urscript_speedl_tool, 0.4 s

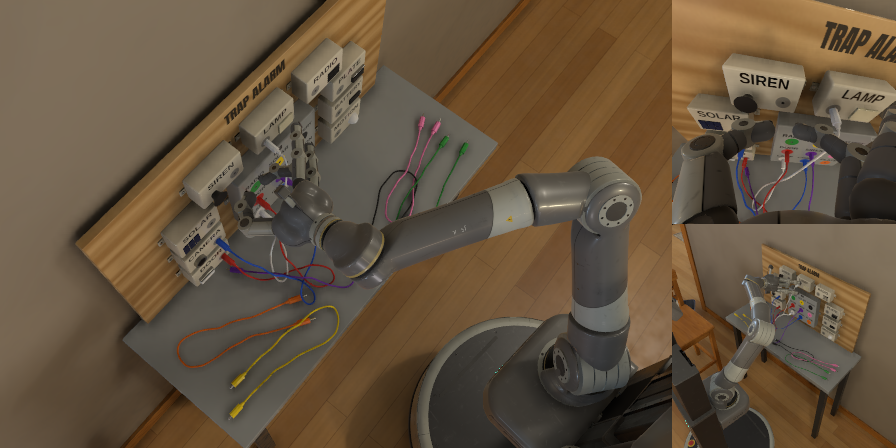R -116 1146 546, -69 39 61, 62 -12 77, 21, tips 0 -23 158, 30 125 157, 0 21 160, -30 125 157. Base. Camera 1490, 2 92 38, 100 -3 0

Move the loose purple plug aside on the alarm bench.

speedl(in_tool([0.027, 0.097, -0.052, 0.06, 0.01, 0.15]), a=5)
rq_move(221)
set_thumb([0.000, 0.000, 0.000])
set_index([0.000, 0.000, 0.000])
set_middle([0.000, 0.000, 0.000])
set_ring([0.000, 0.000, 0.000])
set_base([0.000, 0.000, 0.000])
